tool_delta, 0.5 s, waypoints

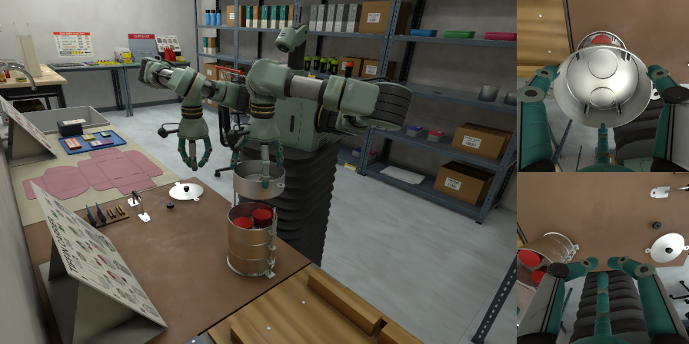R -178 389 847, 0 100 0, -9 0 100, 17, tips 0 -17 146, 14 8 146, -14 8 146. L 16 353 744, -1 100 -1, -94 -1 33, 134, tips 0 76 148, 65 -37 148, -65 -37 148. Base. Camera 1499, 2 43 90, 100 -4 0

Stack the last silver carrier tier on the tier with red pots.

R500499500500500500501t500500500i500500500m500500500 L468476535500498499486t500483503i478513504m522513504 B500500500
